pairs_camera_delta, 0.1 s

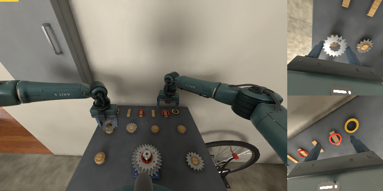R 144 84 630, 0 81 58, 96 17 -23, 94. L -181 149 519, 1 82 58, 100 -1 0, 73. Base. Head 0 35. Camera 480, 0 -81 -58

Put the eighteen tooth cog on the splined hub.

R: position x=+0 y=+0 z=+0 | L: position x=+27 y=-10 z=-34 rotation rx=+0.0 ry=-1.7 rz=-1.3 grip=-13 | base forward=+0 left=+0 turn_left=+0.0 | head pan=-0.1 tilt=+0.0
